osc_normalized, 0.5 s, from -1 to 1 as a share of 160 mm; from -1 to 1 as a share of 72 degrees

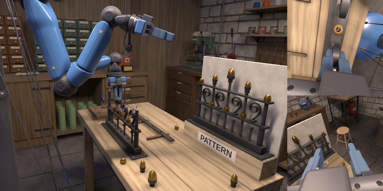R 491 -496 576, 79 -54 -29, -56 -83 0, 54. L 476 -21 228, 0 -16 -99, -100 0 0, 14. Base. Camera 28 -1182 573, 45 85 -25, 89 -46 3

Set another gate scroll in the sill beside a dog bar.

[0.000, 0.000, 0.000, 0.000, 0.000, 0.000, -0.15, -0.002, -0.004, -0.077, 0.000, 0.000, 0.000, 1.00, 0.000, 0.000, 0.000]
